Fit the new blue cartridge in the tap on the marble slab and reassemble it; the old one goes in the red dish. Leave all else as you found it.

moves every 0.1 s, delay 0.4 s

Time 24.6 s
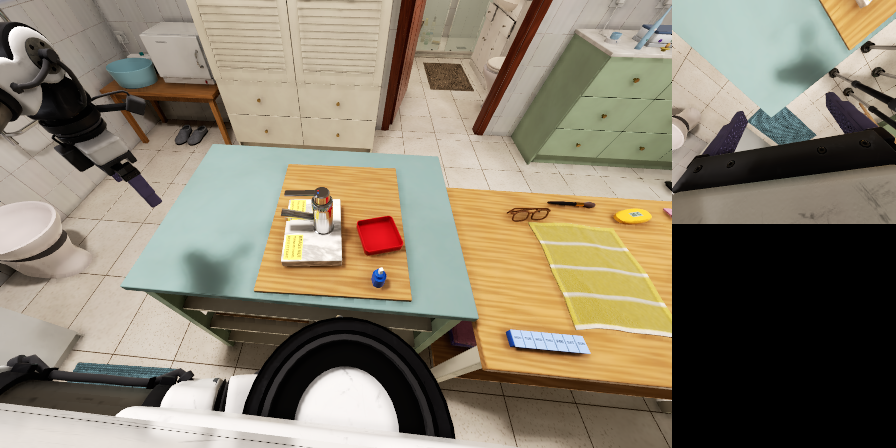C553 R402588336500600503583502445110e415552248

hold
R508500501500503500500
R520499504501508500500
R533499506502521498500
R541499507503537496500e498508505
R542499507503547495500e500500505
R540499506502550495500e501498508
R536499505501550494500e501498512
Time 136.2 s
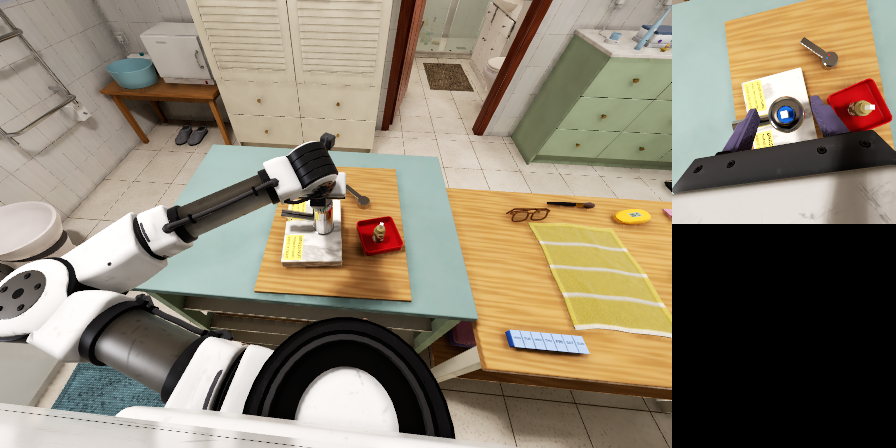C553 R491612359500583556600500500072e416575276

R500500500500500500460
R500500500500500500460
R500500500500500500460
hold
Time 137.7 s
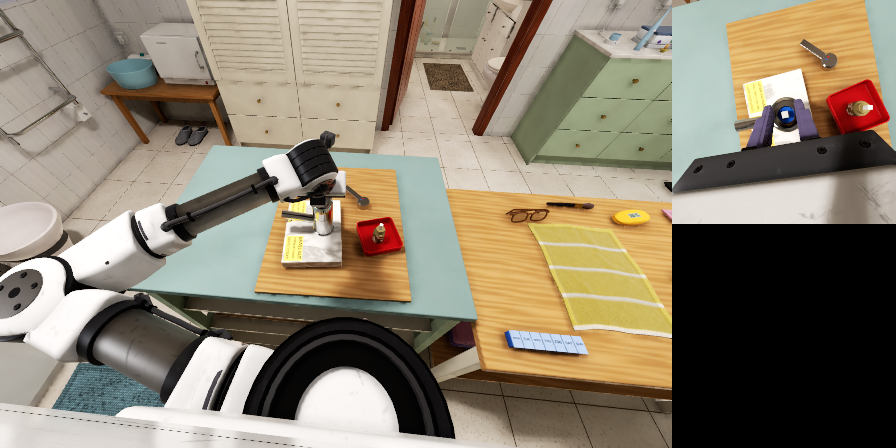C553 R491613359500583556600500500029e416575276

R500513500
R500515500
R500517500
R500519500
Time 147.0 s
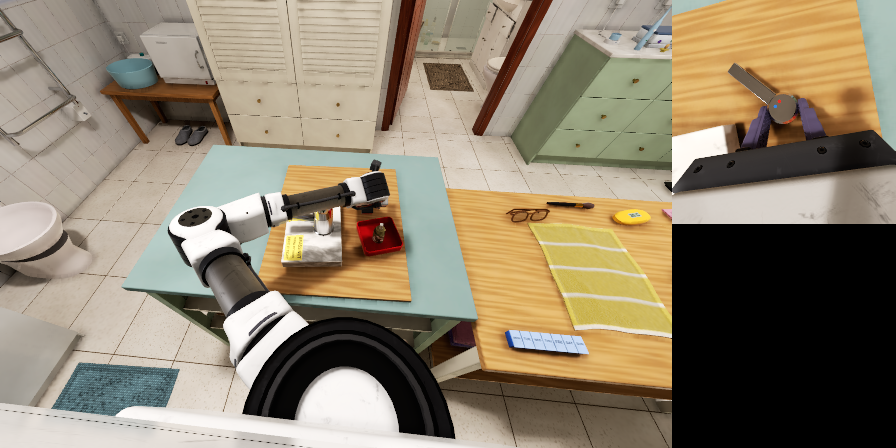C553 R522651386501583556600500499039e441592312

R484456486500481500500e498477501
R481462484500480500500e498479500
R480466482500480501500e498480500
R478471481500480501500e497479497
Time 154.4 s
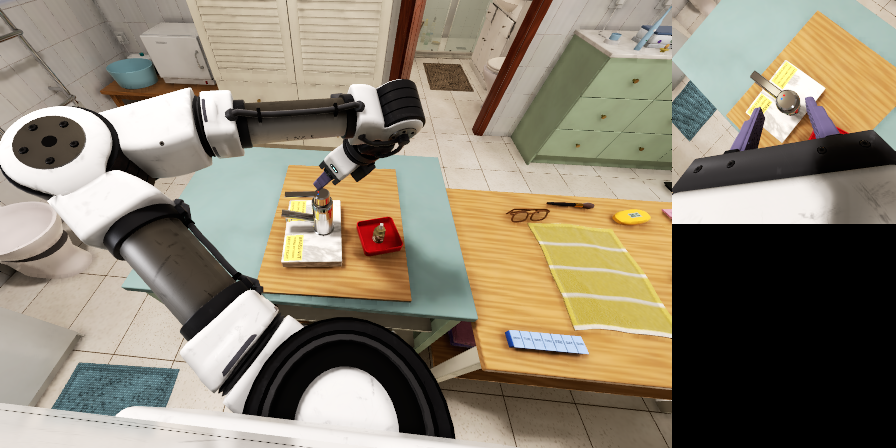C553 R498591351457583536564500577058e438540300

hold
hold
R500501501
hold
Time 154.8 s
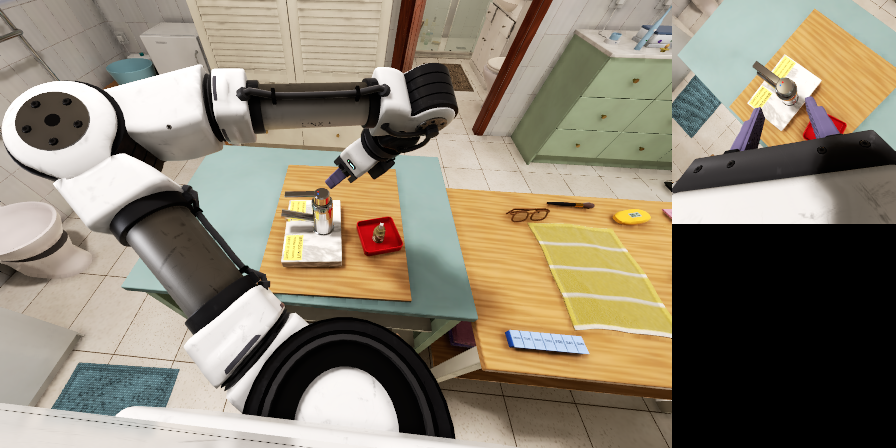C553 R503586347457583536564500577058e441537302

hold
hold
hold
hold
hold
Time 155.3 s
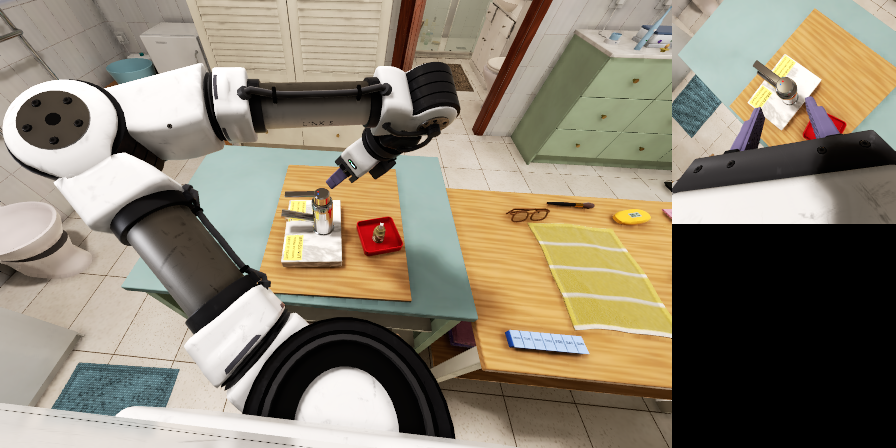C553 R503587347457583536564500577058e441537302

hold
hold
hold
hold
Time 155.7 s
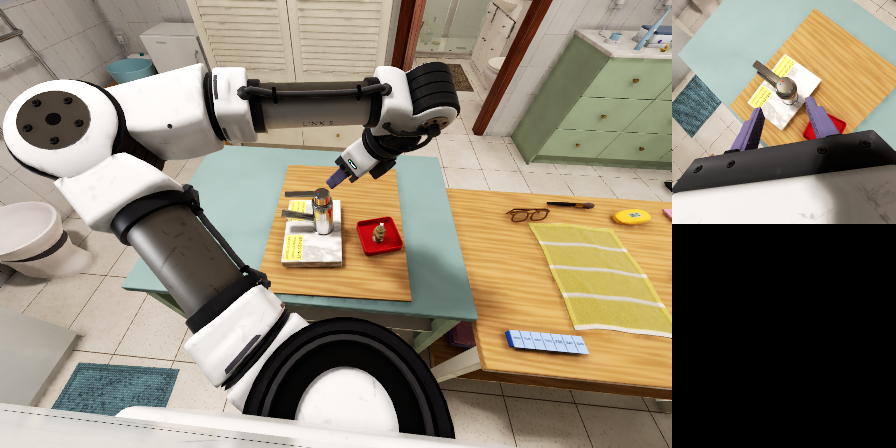C553 R503587347457583536564500577058e441537302

hold
hold
hold
hold
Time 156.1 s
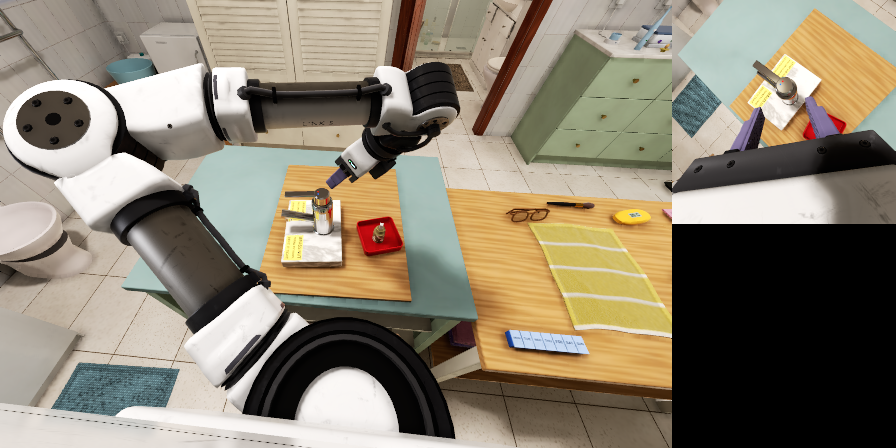C553 R503587347457583536564500577058e441537302

done
